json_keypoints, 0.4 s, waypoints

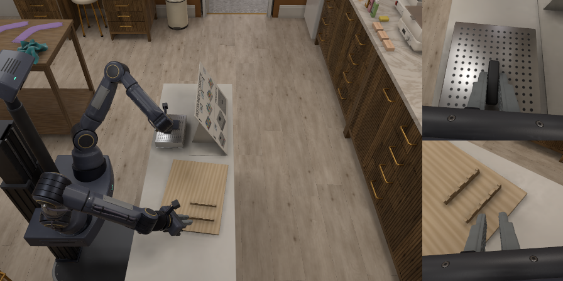R 570 -218 106, 57 43 -71, 60 -80 0, 16. L 448 352 62, 2 67 -74, 100 -4 0, 14. Base. Camera 688 -910 1306, -2 68 -73, 100 1 -1
{"right": {"points": [502.6, -269.3, 191.3, 559.5, -203.7, 106.5, 581.4, -232.7, 106.5]}, "left": {"points": [445.4, 271.7, 150.7, 464.9, 351.7, 61.8, 431.2, 352.9, 61.9]}, "base": [0.0, 0.0, 0.000]}

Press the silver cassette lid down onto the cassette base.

{"right": {"points": [502.5, -269.5, 190.9, 559.5, -203.8, 106.2, 581.3, -232.8, 106.2]}, "left": {"points": [445.5, 271.7, 152.8, 471.8, 350.8, 63.2, 424.1, 352.5, 63.4]}, "base": [0.0, -0.1, 0.000]}
